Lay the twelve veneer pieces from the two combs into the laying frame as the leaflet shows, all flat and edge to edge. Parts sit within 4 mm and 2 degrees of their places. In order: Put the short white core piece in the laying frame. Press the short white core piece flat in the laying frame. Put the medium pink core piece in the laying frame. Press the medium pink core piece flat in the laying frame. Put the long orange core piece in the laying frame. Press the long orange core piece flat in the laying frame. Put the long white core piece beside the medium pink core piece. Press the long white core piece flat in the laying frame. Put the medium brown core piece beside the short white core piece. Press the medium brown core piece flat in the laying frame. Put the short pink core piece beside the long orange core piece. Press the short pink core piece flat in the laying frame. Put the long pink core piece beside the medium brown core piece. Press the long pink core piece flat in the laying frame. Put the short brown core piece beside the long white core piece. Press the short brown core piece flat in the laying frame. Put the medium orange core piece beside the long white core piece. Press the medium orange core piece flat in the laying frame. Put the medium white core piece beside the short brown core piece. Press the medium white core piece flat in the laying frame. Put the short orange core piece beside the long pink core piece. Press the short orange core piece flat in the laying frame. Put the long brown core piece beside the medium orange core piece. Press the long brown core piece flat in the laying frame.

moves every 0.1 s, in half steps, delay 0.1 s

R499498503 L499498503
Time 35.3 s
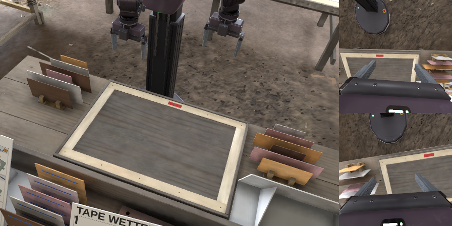C546 R479690509500600500592500461110e446582573 L564672500500600500592500461110e604587563

B502503500
B506510502
B511520504
B517529505
B522537506
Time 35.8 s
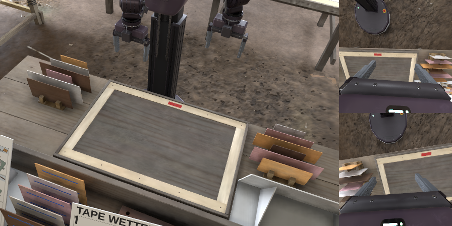C546 R485689502500600500592500462110e452582565 L569672494500600500592500462110e610587557

B526544507
R503500501 L503500501 B529549508
B531552509
B531553509
B530552508
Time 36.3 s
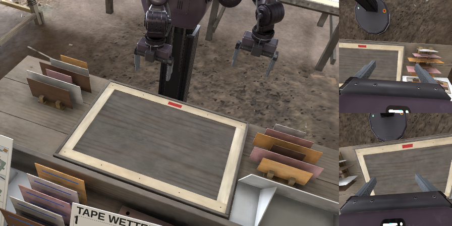C546 R508690475500600500594500465110e473582538 L593672470500600500594500465110e631587535

B528549508
B526544508
B523538507
B519531505
B513523503
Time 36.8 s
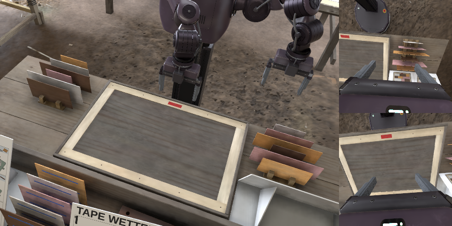C546 R527690455500600500594500467110e488582519 L612672452500600500594500467110e647587520

B507513502
hold
hold
hold
hold
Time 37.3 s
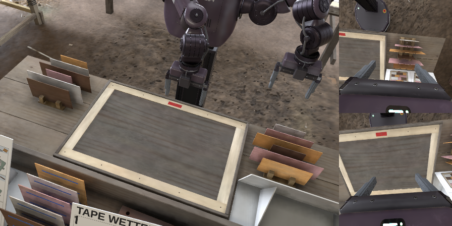C546 R530689452500600500595500467110e493582513 L615672450500600500595500467110e652587515

hold
hold
hold
hold
hold
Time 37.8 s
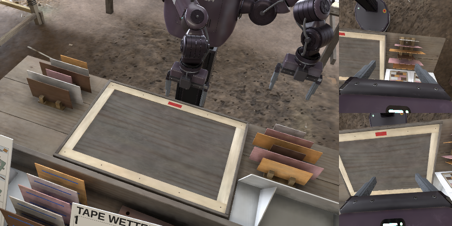C546 R531690451500600500595500467110e493582513 L616672449500600500595500468110e652587515

hold
R499498503 L499496503
R501488502e503492497 L501488502e498488494
R501472502e503476497 L501474502e498474494
R499460503e503464497 L499460503e498462494
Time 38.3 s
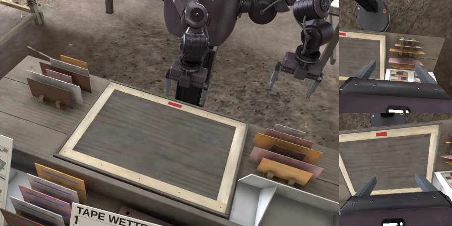C546 R531687451500600500595500467110e493579513 L616669448500600500595500467110e652584515

R497450505e502460499 L497450505e497456497
R497448503e502458499 L497446505e496456499
R499454503e503462497 L499454503e497458497
R499460503e503464495 L499460503e498460494
R499460503e503464497 L499460503e498460494
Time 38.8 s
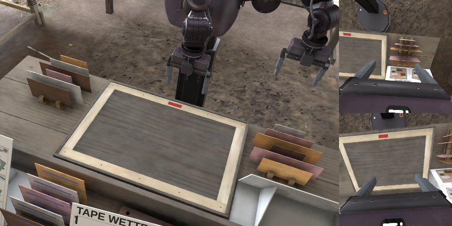C546 R531675451500600500595500467110e493570514 L616658449500600500595500467110e652575515

R499460503e503464497 L499460503e498460494
R499460503e503464495 L499460503e498460494
R499460504e503464495 L499460504e500460494
R499462504e503464495 L499460504e500460494
R497468503e504466492 L499466503e501462491
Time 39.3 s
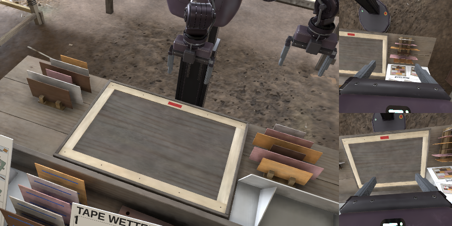C546 R531663451500600500595500467110e493556514 L616646449500600500595500467110e652562515

R497480503e503476491 L499480503e501472489
hold
hold
R499498503
hold
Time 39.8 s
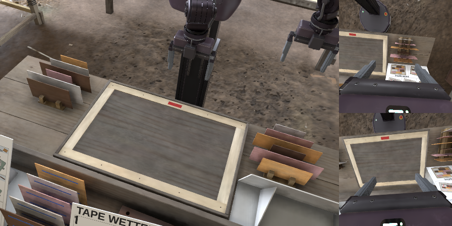C546 R531661451500600500595500467110e493553513 L616644448500600500595500467110e652558514

L497496505
R494500506500504500460 L500506506500508500460
R483506512500510500460 L506526506500524500460
R475510515500520500460 L516552509500544500460
R473510515500528500500 L521574512500564500500
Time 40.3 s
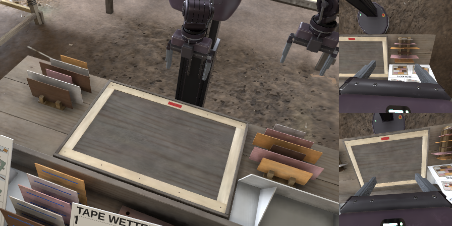C546 R528662452500600500592500460096e491553513 L618650449500600500587500450104e654560514

R472510516500534500460 L523586513498578501460
R472510518500536500460 L527592516498582501460e506514481
R472510518500536500460 L527594516500582500460
R472510518500536500460 L528592516499582498463
R472512516500536500465 L528592514497580499500
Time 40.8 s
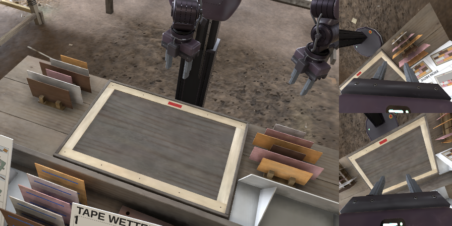C546 R521665456500600500575500434052e484554513 L624673452500600501535501406039e656563510

R473512515500536500500 L526594515498580501500
R472512518500536500500 L528594516498574501500e504530454
R474510517500534500500e462516494 L528592516498558501500
R472510516500534500500e460522492 L527592516497538499500
R472510516500536500500e467518496 L526592515
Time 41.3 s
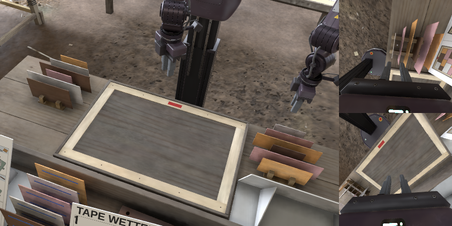C546 R513669460501600501545500411024e472557512 L633703456500600500469500405024e659575496

R472510518500536500500 L525586511500504500500
R472510518500536500500 L522576508500500500500
R474512517500536500500 L516566503
R472512516500536500500e465522497 L511558501
R472512516500534500500e461528496 L508548499
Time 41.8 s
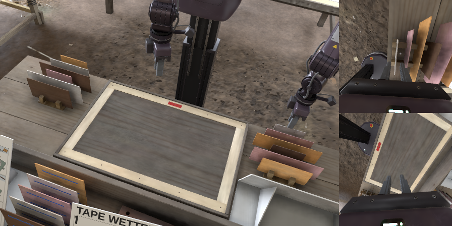C546 R506672463501600500512500401024e463561513 L639724457500600500467500406024e665593493

R472512516500534500500e468522500 L507540502
R477508514500528500500e479514501 L505528503
R489502510501514502500
L501500502
R501498502500500500500
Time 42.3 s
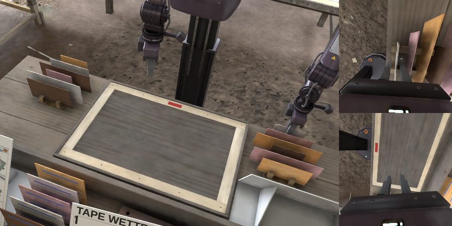C546 R501674466500600501492501400024e458564514 L640731457500600500467500406024e667601493

hold
R497500503
hold
R496500506 L497494503
R496498508 L497494505
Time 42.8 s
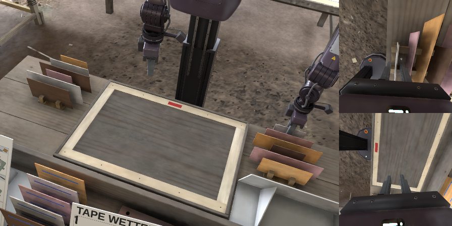C546 R501674466500600501492501400024e458564514 L640731457500600500467500406024e667601493

hold
R499498503
hold
L499498503500500500476
hold
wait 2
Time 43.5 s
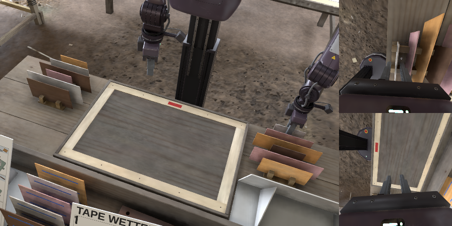C546 R501674466500600501492501400024e457564514 L640731457500600500467500406024e667601493

hold
hold
hold
R492502507500510500500 L500482506
R481508513500524500500 L496460508
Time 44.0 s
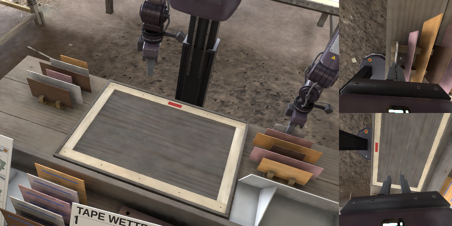C546 R500675466500600501489501401024e457564514 L639729457500600500467500406002e666599493

R472510518500534500500e463528504 L477450514
R470512518498536501500e460532505 L448454526
R470512518498536501500 L421468535
R472510518500536500500 L408484535
R477510514500534500500 L412494534
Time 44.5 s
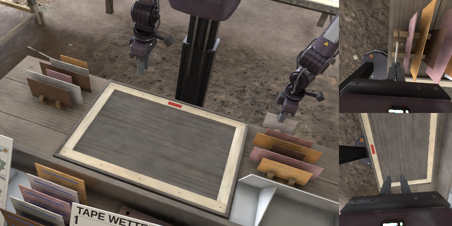C546 R493678470501600500457500410024e447570517 L623720463500600500467500405002e665596493

R481510513500530500500e473524507 L422498530
R479510513500528500500e468532506 L425498529
R475510515500530500500 L418496532e498674537
R472510516500534500500 L408494527497500499500e468658504
R472512518500536500500 L404496496492502501500e448620471
